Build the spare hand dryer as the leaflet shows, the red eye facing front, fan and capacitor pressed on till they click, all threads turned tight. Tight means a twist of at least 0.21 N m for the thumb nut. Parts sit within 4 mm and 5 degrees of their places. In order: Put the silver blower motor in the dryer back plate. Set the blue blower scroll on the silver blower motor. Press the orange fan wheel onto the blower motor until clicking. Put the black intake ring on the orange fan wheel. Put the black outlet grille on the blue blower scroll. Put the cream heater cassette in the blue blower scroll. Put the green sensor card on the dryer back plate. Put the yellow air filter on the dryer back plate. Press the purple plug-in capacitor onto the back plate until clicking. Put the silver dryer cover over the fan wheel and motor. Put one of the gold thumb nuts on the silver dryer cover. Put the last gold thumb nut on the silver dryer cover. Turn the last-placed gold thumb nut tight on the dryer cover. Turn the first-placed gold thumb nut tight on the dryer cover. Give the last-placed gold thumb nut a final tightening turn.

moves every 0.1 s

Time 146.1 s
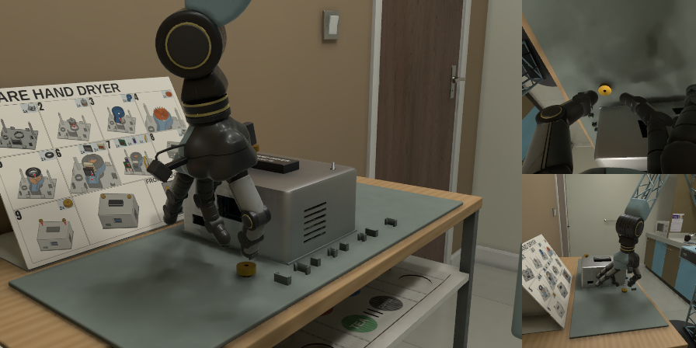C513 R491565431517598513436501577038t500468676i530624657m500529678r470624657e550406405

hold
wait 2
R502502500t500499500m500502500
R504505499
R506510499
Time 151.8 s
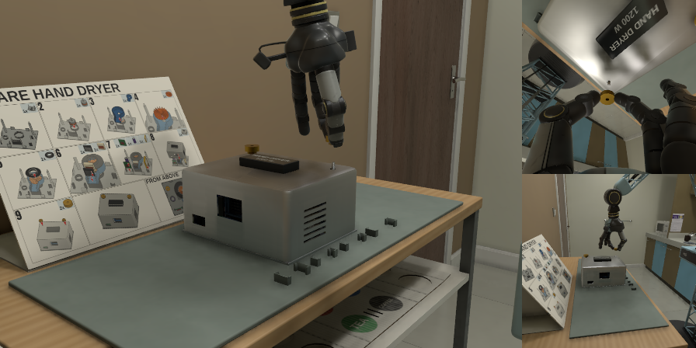C513 R530534475521598502489500599023t500473676i530595676m500519678r470594676e578394406

hold
hold
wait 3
R500503501
R500507501
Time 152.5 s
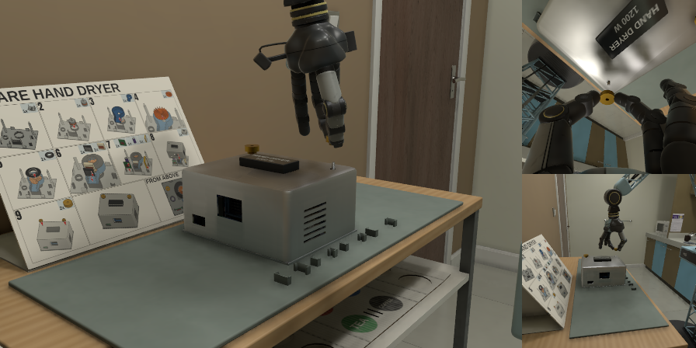C513 R530534475521598503489500599023t500472676i530595676m500519678r470594676e578394406

R499513501500500499500e497505509
R499516501
R500514501
R501510500501500500500
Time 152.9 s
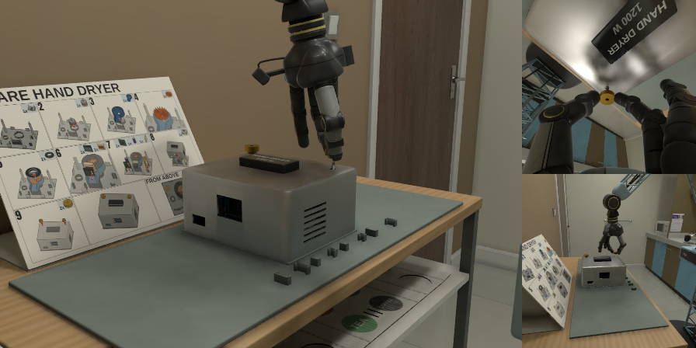C513 R530540475522598502489500599023t500472676i530595676m500519678r470594676e576397410

R500507500
R500505500
R500503500
hold
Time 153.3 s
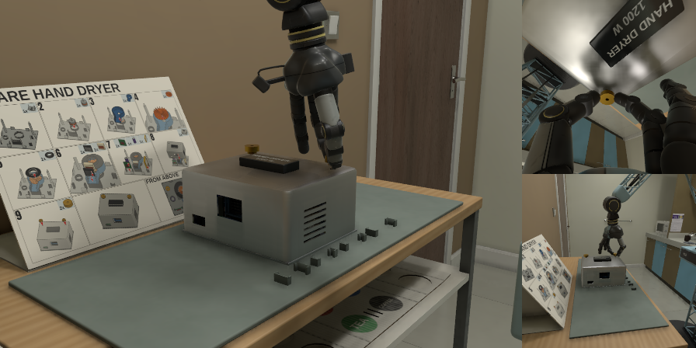C513 R530543475522597503489499599023t500472676i530595676m500519678r470594676e575397411

hold
hold
R500501501
R500503500
R500503500
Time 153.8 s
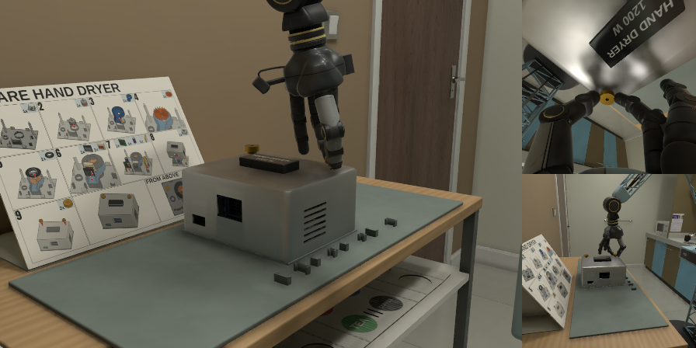C513 R530543475522598503489499599023t500472676i530595676m500519678r470594676e575398411

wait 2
Rt500503499m500495498
Rt500501500m500499500
Rt500499500m500501500
hold
Rt500499500m500501500
Rt500499500i500502499m500501500r500502499
Rt500495500i500504498m500506500r500504498
